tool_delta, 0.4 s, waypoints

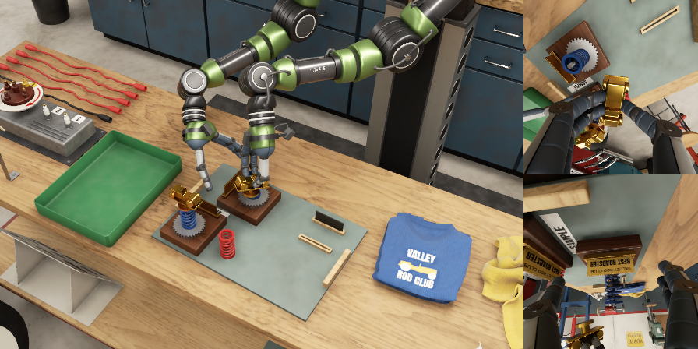R -103 1135 1154, 56 73 -39, 57 0 82, 126, tips 0 -75 145, 12 74 147, -12 74 146. L -27 1034 1024, -17 98 -10, 37 -3 -93, 17, tips 0 20 145, 12 -13 147, -12 -14 147. Base. Camera 1232, 0 71 71, 100 1 0

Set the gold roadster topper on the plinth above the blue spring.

R500500500t500500500i500499500m500499500 L496484500502505542486t500485495i500513494m500512495 B500500500
